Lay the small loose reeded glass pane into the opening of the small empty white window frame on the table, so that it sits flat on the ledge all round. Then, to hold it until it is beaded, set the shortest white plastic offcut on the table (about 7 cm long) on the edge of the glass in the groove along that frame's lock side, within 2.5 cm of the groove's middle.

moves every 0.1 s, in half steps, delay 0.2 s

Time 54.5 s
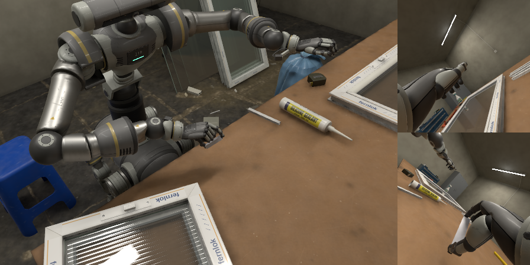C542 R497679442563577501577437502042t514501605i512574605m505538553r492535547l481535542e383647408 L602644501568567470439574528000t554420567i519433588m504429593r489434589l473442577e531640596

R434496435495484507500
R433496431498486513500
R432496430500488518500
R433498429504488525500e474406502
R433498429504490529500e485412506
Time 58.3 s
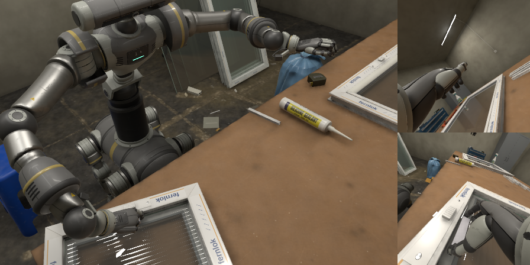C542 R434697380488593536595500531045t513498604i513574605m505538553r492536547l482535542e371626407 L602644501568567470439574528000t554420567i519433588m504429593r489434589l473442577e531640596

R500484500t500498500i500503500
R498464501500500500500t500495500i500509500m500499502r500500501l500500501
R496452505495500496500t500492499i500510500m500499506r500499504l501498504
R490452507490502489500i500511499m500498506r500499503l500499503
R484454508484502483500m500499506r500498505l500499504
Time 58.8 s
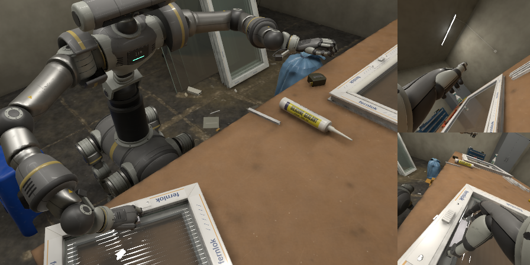C542 R434692380489593535595500531052t513495604i513581605m505538554r492536548l481535543e370624407 L602644501568567470439574528000t554420567i519433588m504429593r489434589l473442577e531640596

R476454510479502477500m500500504r500500503l500500501
R473454514475504474500t499500500m500500503r499501503l501498503
R474454516474504473500m500500502r500500503l501499503
R474454516474504473500r500500502l500500501
R473456514474504473500l500500501
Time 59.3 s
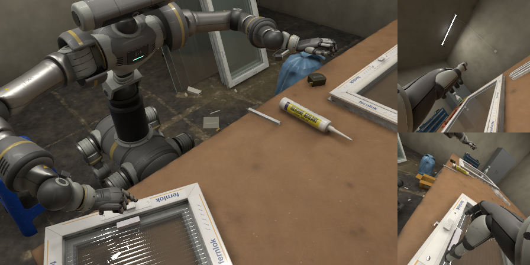C542 R429680382508598517595487530060t513490603i513588604m505536561r492535553l482533548e351620414 L602644501568567470439574528000t554420567i519433588m504429593r489434589l473442577e531640596

R473456514474502473500r500499501l500500501
R473458514477502474500
R473458514477504474500
R473458514474504473500
R474458516474502473500e454530558
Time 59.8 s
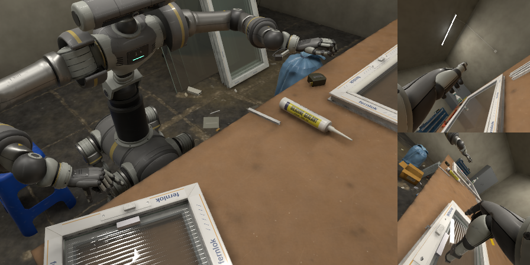C542 R423668386533594494590471532059t513490603i513588604m505536562r492534556l482533550e331624427 L602644501568567470439574528000t554420567i519433588m504429593r489434589l473442577e531640596

R478460514475502474500e462532553
R488476506485502485500e478522532
R495492503
hold
R502502499502500499500
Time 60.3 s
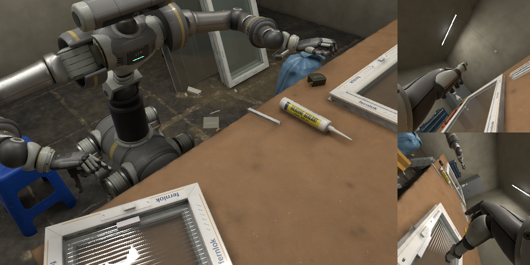C542 R418658388550583476584460537059t513490603i513588604m505536562r492534556l482533550e320631440 L602644501568567470439574528000t554420567i519433588m504429593r489434589l473442577e531640596

hold
R500500500
hold
hold
hold
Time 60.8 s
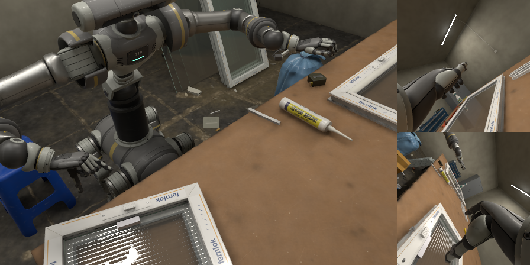C542 R418658388551583476584459536059t513490603i513588604m505536562r492534556l482533550e320631440 L602644501568567470439574528000t554420567i519433588m504429593r489434589l473442577e531640596

hold
hold
hold
hold
hold
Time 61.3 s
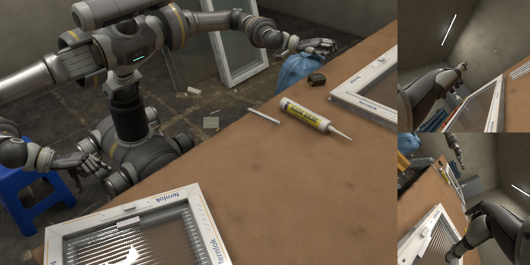C542 R418658388550583476584459536059t513490603i513588604m505536562r492534556l482533550e320631440 L602644501568567470439574528000t554420567i519433588m504429593r489434589l473442577e531640596

done
